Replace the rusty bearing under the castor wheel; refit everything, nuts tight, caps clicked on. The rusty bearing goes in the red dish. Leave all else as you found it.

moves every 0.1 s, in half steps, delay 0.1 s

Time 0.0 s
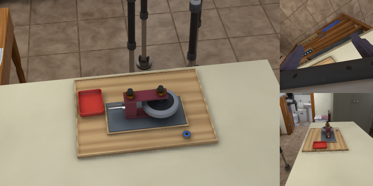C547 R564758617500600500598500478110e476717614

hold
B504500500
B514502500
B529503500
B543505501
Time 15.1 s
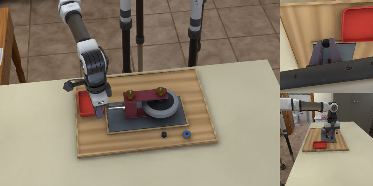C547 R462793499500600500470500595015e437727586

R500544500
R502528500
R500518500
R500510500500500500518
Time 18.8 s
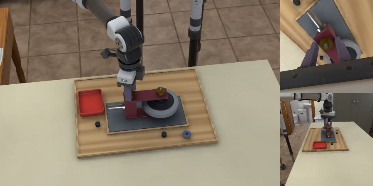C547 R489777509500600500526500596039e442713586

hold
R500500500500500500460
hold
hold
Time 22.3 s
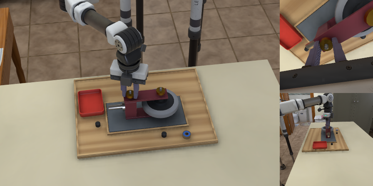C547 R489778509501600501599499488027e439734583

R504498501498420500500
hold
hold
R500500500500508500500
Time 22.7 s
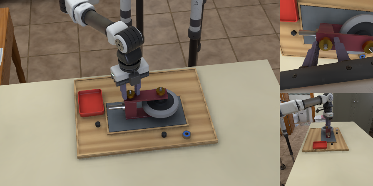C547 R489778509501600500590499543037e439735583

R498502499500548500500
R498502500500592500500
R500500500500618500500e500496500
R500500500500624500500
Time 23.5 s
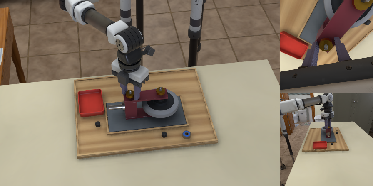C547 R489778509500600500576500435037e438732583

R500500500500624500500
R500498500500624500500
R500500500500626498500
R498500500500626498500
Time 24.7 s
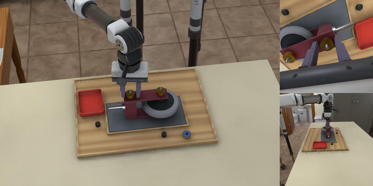C547 R489778509500600500401500514037e439723585

R500500500500624498500
R500500500500618498463
R500500500500578500500
hold
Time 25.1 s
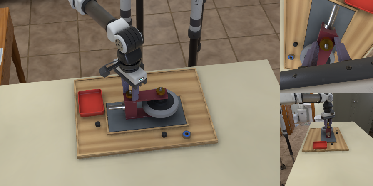C547 R489778509501600500445500583037e440719585

R500500500
R500500500500500500500
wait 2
R500500500500452500500
R500500500500404500500
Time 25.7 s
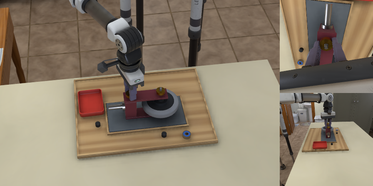C547 R489778509500600500457500590027e440718585

R500500500500378500500
R500500500500376500500
R502500500500376500500
R501500498500376500500
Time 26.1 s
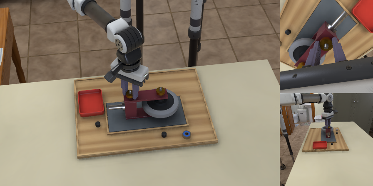C547 R489778509501600500408500539027e439721585

R501500498500376500500
R501500498500374502500
R502500500500374502500e499526494
R504500499500376500500
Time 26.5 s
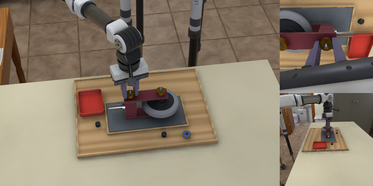C547 R489778509501600500410501456027e439725585

R504500499500376500500
R504500499500376500500
R504500499500374500500
R504500499500374500500
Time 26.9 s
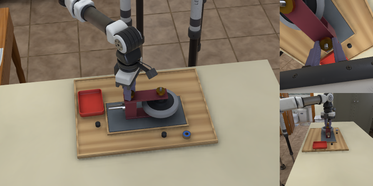C547 R488778509500600501474501403027e439729584

R504500501500374500500
R504500501500376500500
R504500501500376500500
R504500501500376500500
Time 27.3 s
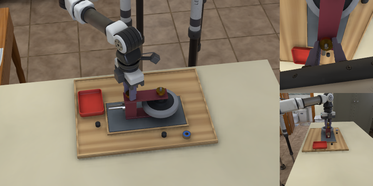C547 R488778509501600500556500417027e439732583

R504500501500374500500
R504500501500374500500
R504500501500376500500
R504500501500384500510
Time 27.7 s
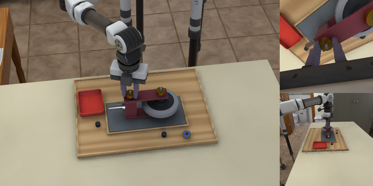C547 R489778509501600501599499489027e439733583

R502500501500422500500
hold
R502500501
R502500501500500500500
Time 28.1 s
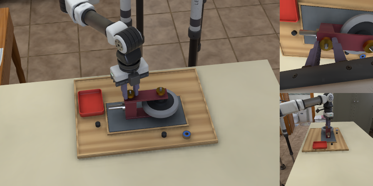C547 R489778509501600501590499543027e439734583

Re500504500
R500500500498508500500
R500500500500548500500
R500498500500592500500
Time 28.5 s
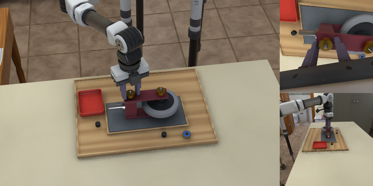C547 R489778509501600500591499541037e439735583

R500500500500618500500
R500500500500624500500e500496500
R500500500500624500500
R500500500500624498500
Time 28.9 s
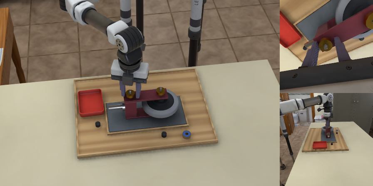C547 R489778509500600500596500472037e439733583

R500500500500624500500
R498500500500624500500
R500500500500624500500
R500500500498626499500
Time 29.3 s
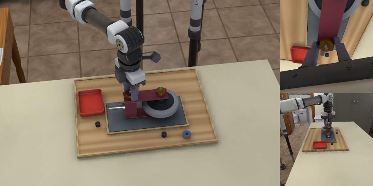C547 R489778509500600501542500409037e439731583

R500500500498626499500
R500500500500624500500
R500500500502624500500
R500500500500624500500
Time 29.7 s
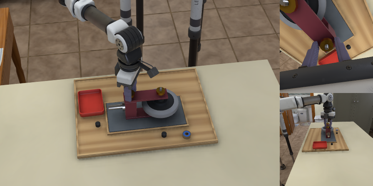C547 R489778509500600500458500409037e439728584

R498500500498624499500
R498500500500624500500e499490504
R500500500500624500500
R502500500500624500500
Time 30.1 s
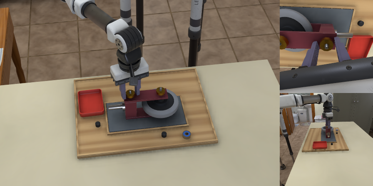C547 R489778509500600500404500472037e439725585

R500500500500624500500
R498500500500624498500
R500500500500624498500
R500500500500616500463
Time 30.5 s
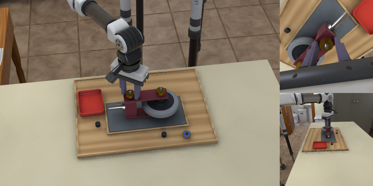C547 R489778509501600500416500554037e440721585

R500500500500578500500
hold
R500500500500506500500
hold
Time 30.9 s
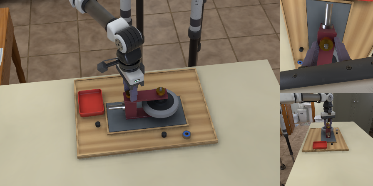C547 R489778509501600500457500590033e440718586

hold
hold
hold
R500500500500452502500
R500500500500404502500
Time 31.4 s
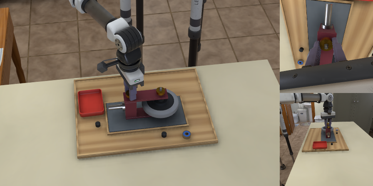C547 R489778509501600500456500590027e440718586

R500500500500378502500
R500500500500376500500
R502498500500376500500
R502498500500376502500e497528495
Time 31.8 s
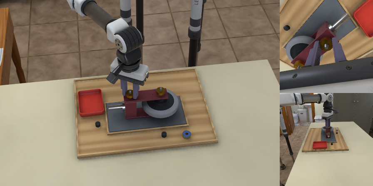C547 R489778509501600500404501529027e439722585

R502500500500376500500
R502500500500374500500
R502500500500374500500
R502500500500376500500
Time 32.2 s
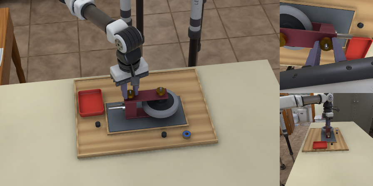C547 R489778509501600500416501446027e439726584

R502500500500376500500
R504500499500376500500
R504498499500376500500
R504498499500376500500
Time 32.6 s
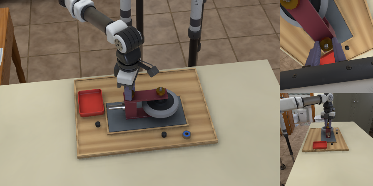C547 R489778509501600501485501401027e439729584

R504498501498374500500
R504498501498374500500
R504498501500374502500
R504498501500376500500
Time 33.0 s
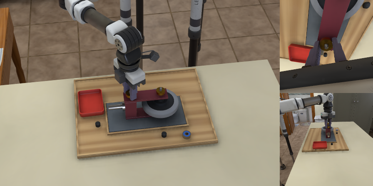C547 R489778509501600500565500424027e438732584

R504498501500376500500
R504498501500376500500e501518496
R504498501500374500500
R502498501500382500510
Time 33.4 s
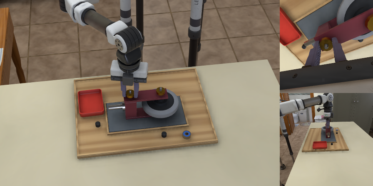C547 R489778509501600500600499499027e439734583

R502498501500422500500
hold
hold
R502500501500500500500
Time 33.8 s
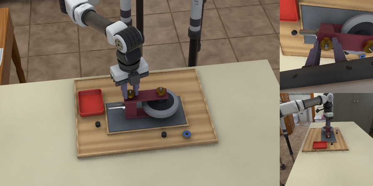C547 R489778509501600500590499543031e439735583

hold
R500502500500508500500
R500500500500548500500
R500500500500592500500
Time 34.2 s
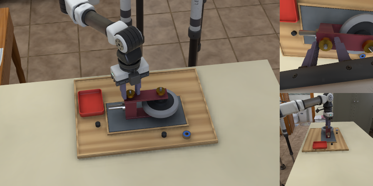C547 R489778509501600500592499539037e439735583

R500500500500618500500
R500500500500624500500
R500498500500624500500
R500498500500624500500
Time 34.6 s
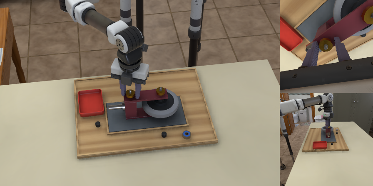C547 R489778509500600500592500462037e439733583

R500500500500624498500
R500502500500624498500
R498500500500624500500e500492502
R500500500500626500500
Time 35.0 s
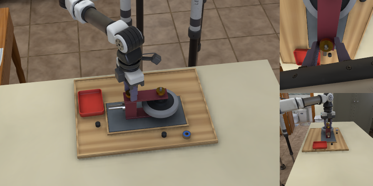C547 R489778509501600500532500405037e439731583

R500500500500626500500
R500500500498624499500
R498500500498624500500
R500500500500624500500
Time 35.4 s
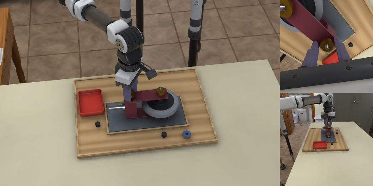C547 R489778509500600500449500414037e439728584

R500500500500624498500
R500500500500624498500e500488502
R498500500500624500500
R502500500500624500500
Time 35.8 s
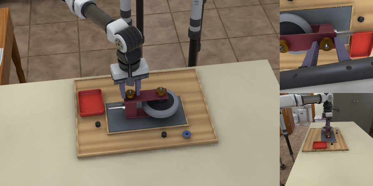C547 R489777509501600500402501482037e439725585

R500500500500624500500
R500498500500624500500
R498498500500624498500
R500500500500616500463
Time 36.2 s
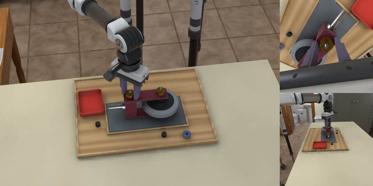C547 R489777509500600500422500563037e440721585

R498502500500578500500
R502500500
R500500500500506500500
hold
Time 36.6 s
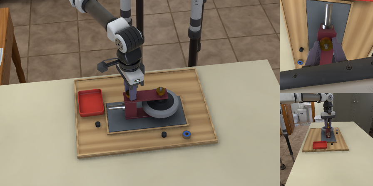C547 R489778509500600500457500590027e440718586

hold
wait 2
R500500500500454500500
R500498500500406500500e495522497
R500498500500380500500
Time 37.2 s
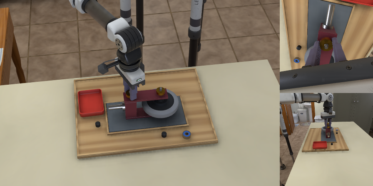C547 R489778509500600500441500581027e440718585

R502498500500378500500
R502498500500378500500
R502498500500378500500
R502498500500378500500
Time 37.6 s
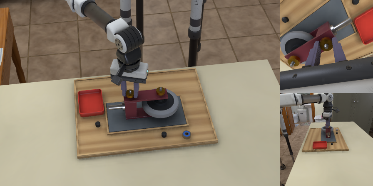C547 R489778509501600500401501510027e439723585

R502498500500376500500
R502498500500376500500
R502498500500378500500
R504498499500378502500e499520496
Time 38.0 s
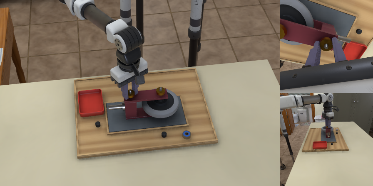C547 R489777509501600501427501432027e439726584

R504498499498378500500
R504498499500376500500
R504498499500378500500
R504498499500378500500
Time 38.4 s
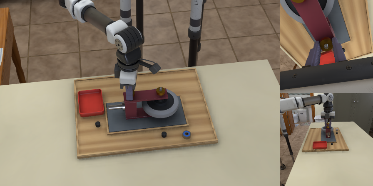C547 R489777509500600501502501400027e439730584

R504498501500378500500
R504498501500376500500
R504498501500376500500
R504498501500376500500
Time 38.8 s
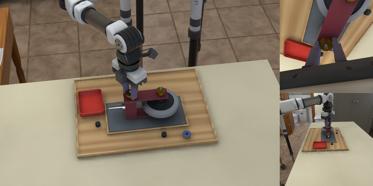C547 R489777509500600500576500435027e439732583

R504496501500378500500
R504494501500378500500
R502494501500386500500e503510495
R502496501500424500500
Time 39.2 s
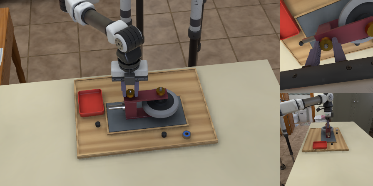C547 R489777509501600500599499513027e439734583

R502498500500468500500
hold
hold
R502500501500500500500
R502490501
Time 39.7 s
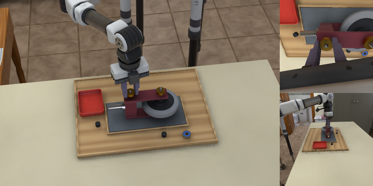C547 R489776509500600500594500535027e439735583

R500474502
R502460500
R500460500e504470499
R501472498500514500500e503460503
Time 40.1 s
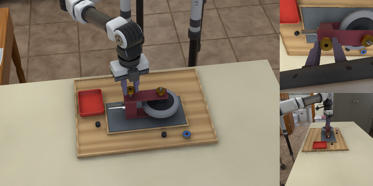C547 R489772509500600500593500535027e439732582

R501486494500542500500e505460503
R502498483500572500500e511474493
R507508470500596500500e518486481
R511520458500608500500
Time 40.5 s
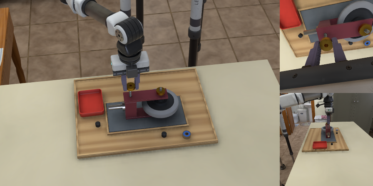C547 R489769508500600500599500511027e441726582

R514532447498614500500
R515542441498614499500
R515550441498614499500
R512556446500616498500
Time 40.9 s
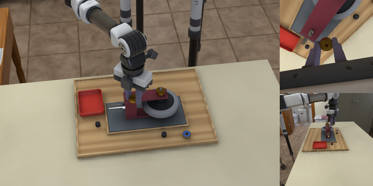C547 R492774498500600500579500439027e446725575

R513558450498616500500
R511558458498614500500
R509558467498614500500
R505554476498616499500
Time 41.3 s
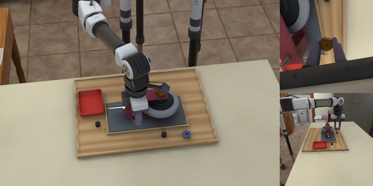C547 R495786488500600501512501401027e453729568

R504550483500616498500
R504546489500606498500
R502542493500590500500
R501536498498562500500
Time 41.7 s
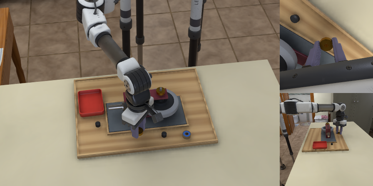C547 R496797484501600501438501421027e456733565

R500532500500530500500
R500524500500508500500
R500516500
R500508500500500500513
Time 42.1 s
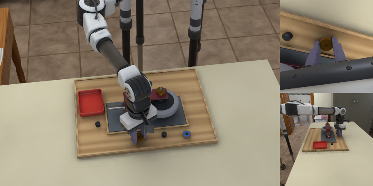C547 R496803483501600501419501441027e456736565

R500504500
hold
hold
hold
